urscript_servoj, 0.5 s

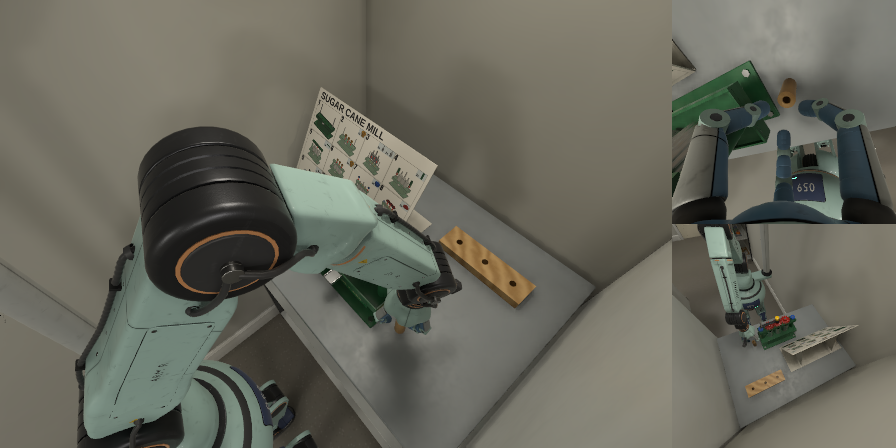R joints 16 27 115 15 35 116, 426 -96 940, 2 12 -99, -81 -58 -9, 39, tips 0 -27 146, 24 14 147, -24 13 147. Torso joints 311. Base. Camera 193 -245 1659, 32 48 -82, 77 -63 -7
servoj([0.2870, 0.4654, 2.0114, 0.2573, 0.6053, 2.0191])
rq_move(186)
set_thumb([0.000, -0.027, 0.146])
set_index([0.024, 0.014, 0.147])
set_middle([-0.024, 0.013, 0.147])
set_torso([0.311])
set_base([0.000, 0.000, 0.0000])

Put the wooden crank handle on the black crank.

servoj([0.2862, 0.5098, 2.0032, 0.2725, 0.5654, 2.0002])
